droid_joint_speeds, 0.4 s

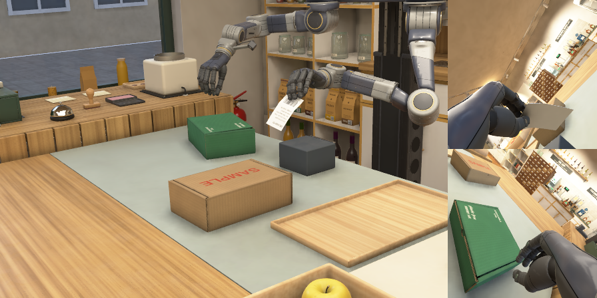R joints 78 84 -92 102 73 -41 14, 534 -310 958, 20 5 -98, 94 26 21, 12, tips 15 33 124, 21 60 125, 4 61 125, -12 61 122, -27 63 109. L joints 28 37 -90 106 -52 -82 61, 540 66 982, 77 30 -56, -61 12 -78, 0, tips 15 -43 124, 21 -55 125, 4 -54 125, -13 -51 122, -27 -53 110. Torso joints 551. Base. Camera 1794 1226 1338, -62 -73 -28, -76 65 -5

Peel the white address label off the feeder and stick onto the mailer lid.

[0.00, 0.00, 0.00, 0.00, -0.01, 0.00, 0.00, 0.88, 0.000, 0.000, 0.000, 0.000, 0.000, 0.000, 0.000, 0.000, 0.000, 0.000, 0.000, 0.000, 0.000, 0.000, 0.000, -1.07, 0.31, 0.51, -0.65, 0.21, -0.09, 0.17, 1.00, 0.000, -0.007, -0.003, 0.000, 0.003, -0.001, 0.000, 0.000, 0.000, 0.000, 0.002, -0.002, 0.000, 0.000, 0.000, 0.002, 0.000, 0.000, 0.000]
